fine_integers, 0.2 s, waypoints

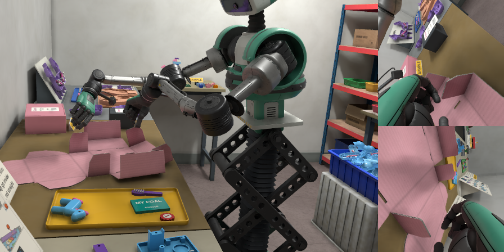R 683 -31 95, 61 21 -77, -33 94 0, 13, tips 17 27 106, 18 66 108, 7 44 74, -10 40 66, -21 39 60. L 470 -47 98, 36 7 -93, -20 98 0, 14, tips 17 -26 107, 17 -67 107, 6 -43 74, -10 -40 66, -21 -39 60. Base. Camera 545 1434 495, -18 -95 -25, -98 17 6
68311,-3058,9545,-4161,24134,1464,1291,1721,2712,10639,1757,6640,10770,653,4366,7374,-1035,3985,6641,-2092,3897,5984,46963,-4658,9842,-2805,27545,537,1399,1740,-2631,10665,1749,-6727,10742,644,-4333,7403,-957,-4009,6615,-2138,-3915,5960,0,0,0

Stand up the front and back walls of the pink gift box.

68254,-3151,9564,-4139,24126,1454,1312,1727,2691,10640,1758,6645,10766,652,4367,7384,-966,3979,6649,-2042,3898,5977,45738,-9325,10521,-4333,27091,827,1452,1722,-2621,10626,1748,-6740,10749,645,-4335,7414,-958,-4008,6624,-2121,-3918,5969,-6,-11,1
